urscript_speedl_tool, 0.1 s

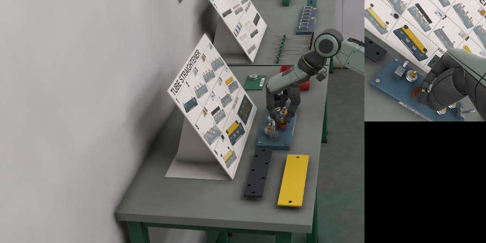R 202 846 1604, -5 100 2, -97 -5 25, 2, tips 20 40 149, 21 70 150, 8 52 82, -13 49 73. Base. Camera 1749, -5 46 89, 99 11 0

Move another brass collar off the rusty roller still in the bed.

speedl(in_tool([-0.001, -0.001, -0.087, 0.00, 0.00, 0.00]), a=5)
rq_move(255)
set_thumb([-0.005, -0.025, 0.010])
set_index([0.000, 0.010, 0.010])
set_middle([0.000, 0.000, 0.000])
set_ring([0.000, 0.000, 0.000])
set_base([0.000, 0.000, 0.00])
